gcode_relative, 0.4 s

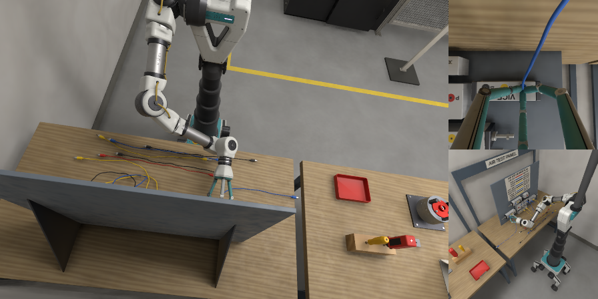R 682 118 921, 97 1 -26, 12 87 49, 0, tips 0 -9 199, 6 4 195, -3 1 195. Base. Camera 911 23 1964, -45 7 -89, -10 99 13

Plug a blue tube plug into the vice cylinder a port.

G91 G1 X-5.0 Y0.8 Z-1.7 A0.0 B0.0 C0.0 S7.6
M100 (index) -0.8 -2.8 -2.2
M100 (middle) 4.0 0.6 -2.9
